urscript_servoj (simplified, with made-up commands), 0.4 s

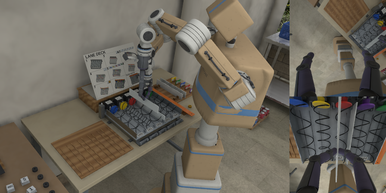R joints 82 35 -105 100 -72 -9 -70, 355 -266 171, -2 -1 -100, -71 -70 3, 0, tips 0 -8 145, 0 7 146. L joints 136 3 -116 82 -76 48 -106, 395 112 495, 0 0 -100, 0 -100 0, 126, tips 0 75 146, 0 -74 147. Torso joints 721. Base. Camera 410 1135 1105, -3 -83 -55, -100 -2 9
right: servoj([1.4293, 0.6189, -1.8402, 1.7465, -1.2636, -0.1636, -1.2284])
right: rq_move(255)
right: set_thumb([0.000, -0.008, 0.145])
right: set_index([0.000, 0.007, 0.146])
left: servoj([2.3717, 0.0462, -2.0197, 1.4230, -1.3219, 0.8440, -1.8446])
left: rq_move(0)
left: set_thumb([0.000, 0.075, 0.146])
left: set_index([0.000, -0.074, 0.147])
set_torso([0.721])
set_base([0.000, 0.000, 0.0000])

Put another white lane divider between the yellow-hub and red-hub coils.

right: servoj([1.3304, 0.4992, -1.8638, 1.5787, -1.1783, -0.2067, -1.2764])
right: set_thumb([0.000, 0.005, 0.139])
right: set_index([0.000, -0.015, 0.134])
left: servoj([2.3719, 0.0461, -2.0182, 1.4238, -1.3220, 0.8440, -1.8430])
set_base([0.000, 0.000, 0.0003])
